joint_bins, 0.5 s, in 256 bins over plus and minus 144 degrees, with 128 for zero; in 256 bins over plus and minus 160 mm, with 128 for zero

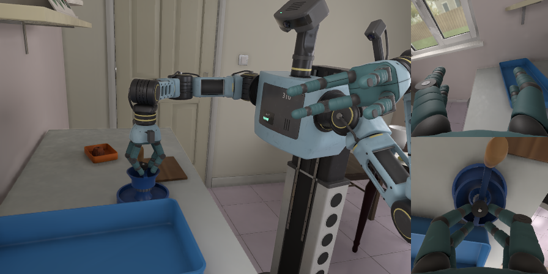R joints 88 17 -82 73 86 -96 -129, 536 -55 125, 0 0 -100, -100 -8 0, 24, tips 18 -19 132, 19 21 131, -19 17 131, -19 -18 131. L joints 9 53 56 134 -110 88 -94, 414 439 423, 97 0 -22, -6 -96 -26, 112, tips 19 66 131, 19 -66 131, -19 -66 131, -19 66 131. Torso joints 696. Base. Camera 757 735 495, -44 -84 -31, -89 44 7

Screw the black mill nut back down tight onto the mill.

128 128 129 124 127 128 182 10 129 145 120 128 106 117 128 108 118 128 147 119 128 128 128 128 128 128 128 255 128 128 128 128 128 128 128 128 128 128 128 128 128 128 128 128
